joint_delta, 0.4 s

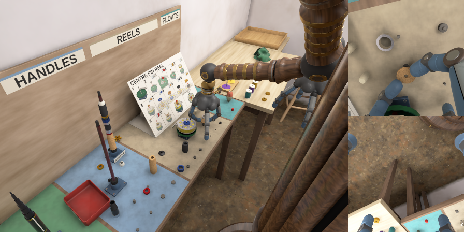R joints 37 27 -88 105 28 -104 -32, 505 7 185, 0 0 -100, 0 100 0, 195, tips 0 -110 179, 109 0 179, 0 109 179, -109 0 179. L joints -42 45 119 92 -40 -72 36, 477 423 26, 0 0 -100, 31 -95 0, 24, tips 0 22 163, 123 0 174, 0 -22 163, -122 0 174. Torso joints 566. Base. Camera -391 301 764, 74 24 -63, 31 -95 0

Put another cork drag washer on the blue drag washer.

L500518484592493426456485t500497498i499500501m500505497r501500500 B500500500
